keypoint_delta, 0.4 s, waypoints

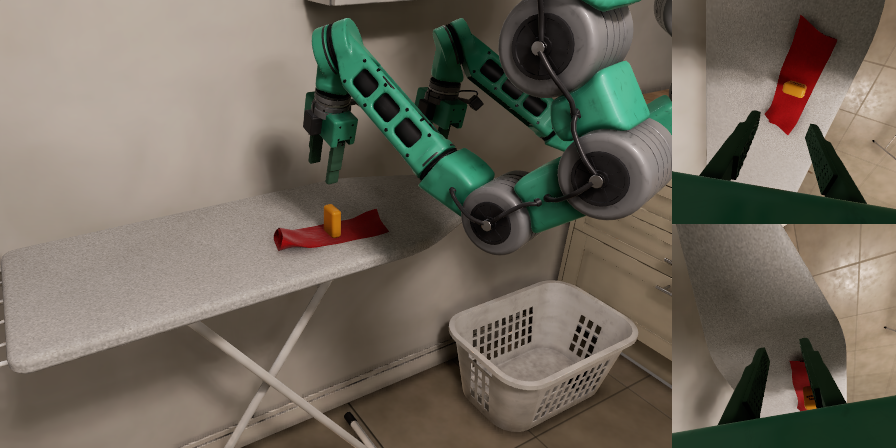R 199 449 1150, -13 99 4, 47 10 -88, 40. L -25 415 1000, -12 97 22, 48 25 -84, 60. Base. Camera 1453, 0 47 88, 100 0 0

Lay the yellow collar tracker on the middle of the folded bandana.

done
